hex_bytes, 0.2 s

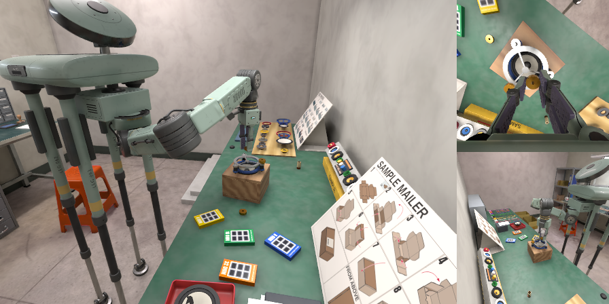R 69 341 851, 0 100 -1, -33 1 94, 24. Base. Camera 533, -1 40 92, 100 2 0

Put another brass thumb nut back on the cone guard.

7CB97488A7FB8133A8D83800800800
